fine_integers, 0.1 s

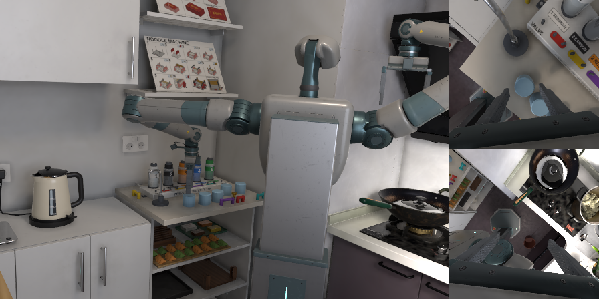R 176 -329 569, 0 0 -100, -13 -99 0, 128. L 367 517 84, 0 0 -100, 98 21 0, 78. Base. Camera -1409 -33 651, 96 21 -19, 23 -97 6
17594,-32874,56872,31324,-2045,-64,12800,36721,51663,8371,19673,24469,5,7828,0,0,0

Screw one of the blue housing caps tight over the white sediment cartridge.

17575,-32886,56869,31325,-2045,-61,12800,36836,51624,6867,19679,24470,5,7828,2,4,3
